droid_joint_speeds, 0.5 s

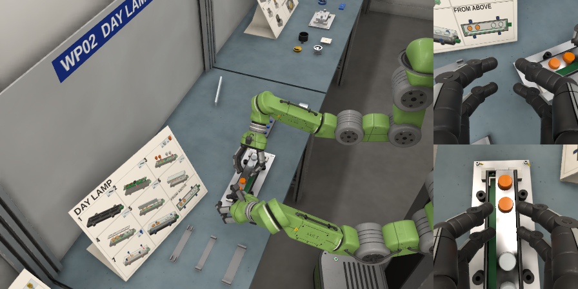R joints 10 -8 74 41 81 -119 59, 581 -122 65, 23 62 -75, 94 -34 1, 28, tips 18 -22 147, 18 21 147, -18 22 147, -18 -22 147. L joints 0 -4 54 72 64 -99 83, 637 62 117, 54 -54 -64, -71 -71 1, 21, tips 18 19 147, 18 -18 147, -18 -18 146, -18 18 147. Torso joints 663. Base. Camera 568 762 1172, 9 -67 -74, -100 -8 -5

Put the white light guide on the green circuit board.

[0.14, -0.03, 0.22, 0.05, 0.20, -0.22, 0.31, 0.55, 0.000, -0.032, 0.000, 0.000, 0.033, 0.000, 0.000, 0.033, 0.001, 0.000, -0.033, 0.001, -0.01, 0.00, 0.00, 0.00, -0.02, 0.00, 0.00, 0.83, 0.000, 0.000, 0.000, 0.000, 0.000, 0.000, 0.000, 0.000, 0.000, 0.000, 0.000, 0.000, 0.001, 0.000, 0.000, 0.000]
